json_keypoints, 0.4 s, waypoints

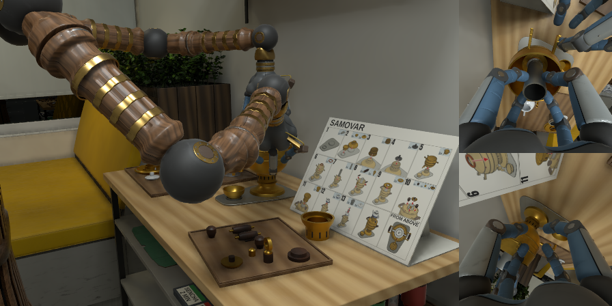R 709 -103 151, 33 55 -77, -86 51 0, 49, tips 0 -35 179, 35 0 179, 0 34 179, -35 0 179. L 767 18 225, 0 0 -100, -54 -84 0, 47, tips 0 31 179, 32 0 179, 0 -35 179, -34 0 179. Base. Camera 38 -1150 451, 44 87 -22, 89 -46 -4
{"right": {"points": [669.7, -169.5, 242.4, 739.3, -120.8, 150.7, 679.5, -85.4, 150.5], "thumb": [0.0, -34.8, 179.1], "index": [34.6, -0.1, 178.8], "middle": [-0.3, 34.3, 178.6], "ring": [-34.8, -0.1, 178.8]}, "left": {"points": [767.6, 18.5, 345.2, 748.9, -9.7, 225.3, 785.1, 46.5, 225.0], "thumb": [0.0, 31.1, 178.8], "index": [32.3, -0.3, 178.9], "middle": [0.3, -35.4, 179.2], "ring": [-33.6, -0.1, 178.9]}, "base": [0.0, 0.0, 0.000]}

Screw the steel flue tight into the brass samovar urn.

{"right": {"points": [669.9, -169.4, 242.4, 739.4, -120.9, 150.6, 679.5, -85.5, 150.4], "thumb": [0.0, -34.7, 178.6], "index": [34.3, -0.1, 178.6], "middle": [-0.3, 34.6, 178.7], "ring": [-34.2, -0.9, 178.9]}, "left": {"points": [766.8, 18.4, 345.2, 744.8, 9.9, 225.3, 787.4, 28.0, 225.2], "thumb": [0.0, 13.6, 168.9], "index": [5.9, -0.1, 164.3], "middle": [-0.2, -5.2, 164.1], "ring": [-7.0, 0.1, 164.2]}, "base": [-0.1, 0.0, 0.000]}
